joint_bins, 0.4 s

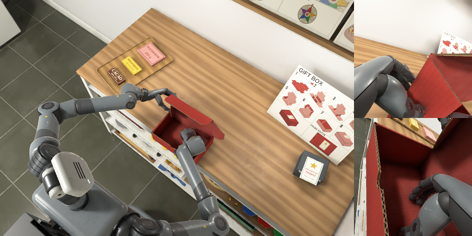R joints 38 44 -58 102 49 -49 13, 564 -45 838, -2 2 -100, 67 75 0, 55, tips 17 10 123, 27 80 125, 6 82 124, -16 83 121. L joints 38 58 -49 100 86 -20 50, 642 87 972, -3 -87 -50, -100 3 0, 37, tips 16 -18 124, 26 -71 125, 6 -72 124, -15 -71 121. Torso joints 681. Base. Camera 57 -406 2245, 37 30 -88, 58 -81 -3

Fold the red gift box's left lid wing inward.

128 128 128 128 128 128 128 142 128 128 128 128 128 128 128 128 128 128 128 128 131 118 123 126 101 129 151 69 128 124 127 128 131 127 128 129 128 128 131 128 128 128 128 128
